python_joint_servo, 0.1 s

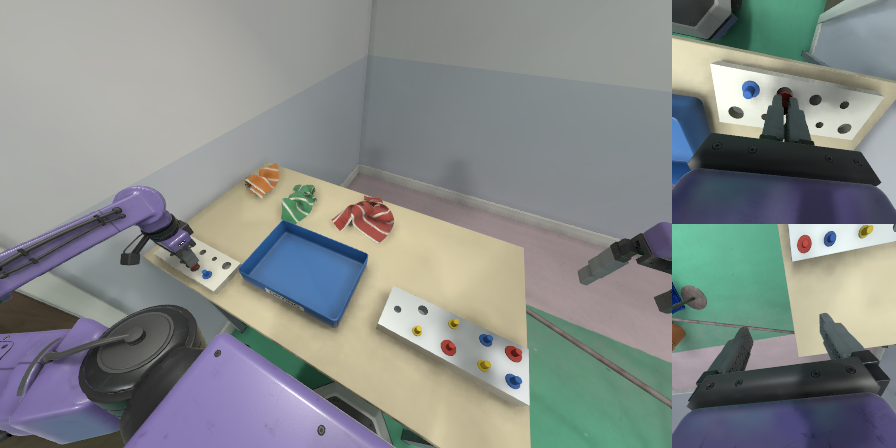R joints 152 47 34 97 -22 -101 59, 498 -312 1038, 0 0 -100, 0 100 0, 94. L joints 77 131 93 124 -59 -95 21, 230 556 860, 0 0 -100, 0 100 0, 9. Torso joints 675. Base. Head 28 48. Camera 119 37 1389, 59 31 -74, 47 -88 0
right.servo_j([2.647, 0.819, 0.593, 1.686, -0.384, -1.768, 1.033])
right.gripper.move(0.094)
left.servo_j([1.337, 2.283, 1.619, 2.161, -1.023, -1.650, 0.374])
left.gripper.move(0.009)
torso.move(0.675)
base.move(0.000, 0.000, 0.000)
head.move(0.489, 0.839)

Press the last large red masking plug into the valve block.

left.servo_j([1.320, 2.262, 1.694, 2.144, -0.952, -1.707, 0.405])
left.gripper.move(0.000)
